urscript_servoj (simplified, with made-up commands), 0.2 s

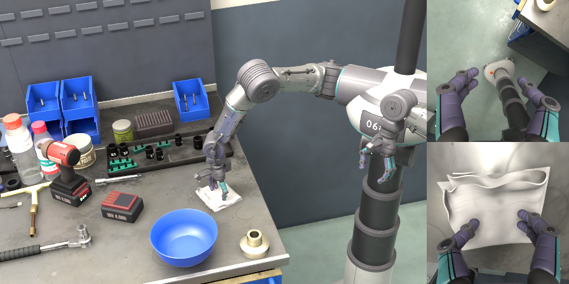R joints 116 21 -28 95 -141 26 -131, 285 -386 13, 0 -1 -100, -45 -89 0, 44, tips 0 -28 96, 8 28 97, -8 28 96. L joints 100 26 107 125 96 97 -10, 259 30 232, 23 -13 -97, -35 -94 5, 45, tips 0 29 96, 8 -27 97, -8 -28 97. Torso joints 415. Camera 1176 256 985, -66 -48 -58, -55 83 -7
right: servoj([2.0313, 0.3740, -0.4955, 1.6517, -2.4522, 0.4546, -2.2860])
right: rq_move(120)
right: set_thumb([0.000, -0.028, 0.096])
right: set_index([0.008, 0.028, 0.097])
right: set_middle([-0.008, 0.028, 0.096])
left: servoj([1.7499, 0.4573, 1.8604, 2.1761, 1.6671, 1.6844, -0.1831])
left: rq_move(116)
left: set_thumb([0.000, 0.029, 0.096])
left: set_index([0.008, -0.027, 0.097])
left: set_middle([-0.008, -0.028, 0.097])
set_torso([0.415])

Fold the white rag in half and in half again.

right: servoj([2.0491, 0.3555, -0.4610, 1.7079, -2.4590, 0.4039, -2.4296])
right: rq_move(116)
right: set_middle([-0.008, 0.028, 0.097])
left: servoj([1.7493, 0.4578, 1.8601, 2.1755, 1.6666, 1.6841, -0.1842])
left: set_middle([-0.008, -0.029, 0.097])
